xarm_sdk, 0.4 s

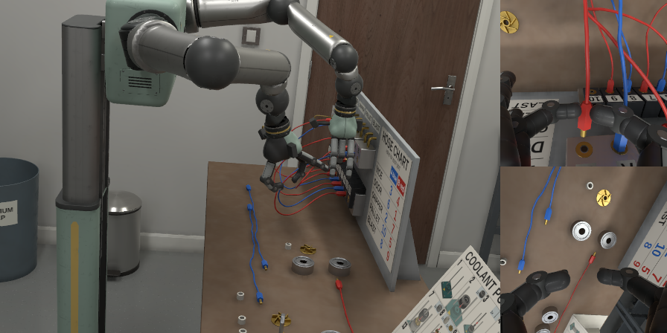R 432 -254 241, 28 15 -95, 82 49 31, 26, tips 0 -23 129, 23 101 131, 0 21 130, -23 103 129. L 604 27 217, 2 10 -99, 3 99 10, 7, tips 0 15 128, 23 -79 145, 0 -9 130, -23 -78 145. Base. Camera 236 -1722 818, 6 94 -34, 100 -3 9
right.set_servo_cartesian([432.4, -254.3, 240.6, 161.8, 0.9, 120.5])
right.set_gripper_position(176)
right.move_thumb(0.0, -22.7, 128.7)
right.move_index(23.0, 100.9, 130.8)
right.move_middle(0.0, 21.1, 130.5)
right.move_ring(-23.0, 102.6, 129.2)
left.set_servo_cartesian([604.1, 27.5, 217.4, 174.1, 0.8, 178.2])
left.set_gripper_position(48)
left.move_thumb(0.0, 15.3, 127.6)
left.move_index(23.0, -79.2, 144.9)
left.move_middle(0.0, -9.5, 130.1)
left.move_ring(-23.0, -77.9, 144.7)
base.move(0.0, 0.0, 0.0)

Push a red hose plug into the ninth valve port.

right.set_servo_cartesian([432.7, -252.3, 240.5, 161.9, 0.9, 120.5])
right.set_gripper_position(172)
right.move_thumb(0.0, -23.5, 128.8)
right.move_index(23.0, 103.2, 128.5)
right.move_middle(0.0, 20.4, 130.3)
right.move_ring(-23.0, 103.0, 129.2)
left.set_servo_cartesian([604.9, 29.2, 217.2, 174.1, 0.9, 178.2])
left.set_gripper_position(0)
left.move_thumb(0.0, 0.6, 118.6)
left.move_index(23.0, -78.9, 145.1)
left.move_middle(0.0, 14.5, 111.1)
left.move_ring(-23.0, -77.9, 144.5)
base.move(0.2, 0.0, 0.0)
